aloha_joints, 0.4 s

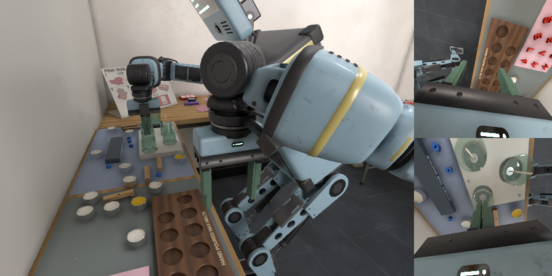R joints 130 38 -88 113 -83 94 -14, 465 -143 95, -1 0 -100, -100 0 1, 2. L joints 139 87 -80 131 -72 108 -43, 344 390 163, 0 0 -100, 100 -1 0, 70. Torso joints 296. Base. Camera 467 688 408, -25 -88 -40, -96 28 -2
[2.429, 1.517, -1.395, 2.291, -1.259, 1.887, -0.753, 0.63, 2.275, 0.657, -1.538, 1.975, -1.445, 1.635, -0.244, 0.01, 0.296, 0.000, 0.000, 0.000]

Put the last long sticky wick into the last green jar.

[2.429, 1.516, -1.395, 2.290, -1.260, 1.887, -0.753, 0.63, 2.261, 0.660, -1.573, 1.982, -1.474, 1.596, -0.244, 0.00, 0.296, 0.000, 0.000, 0.000]
